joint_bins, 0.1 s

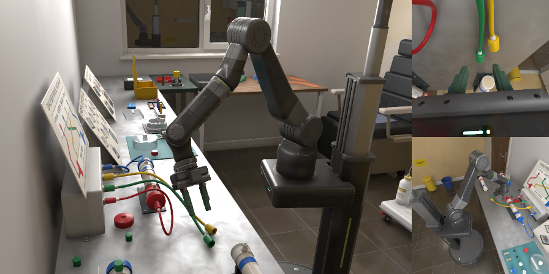R joints -29 46 85 44 58 -116, 443 313 86, -29 52 -80, -88 -47 1, 44. Torso joints 506. Base. Camera 489 1223 663, -6 -93 -36, -100 5 3

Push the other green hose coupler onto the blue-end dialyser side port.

127 129 128 129 126 126 103 128 128 128 128
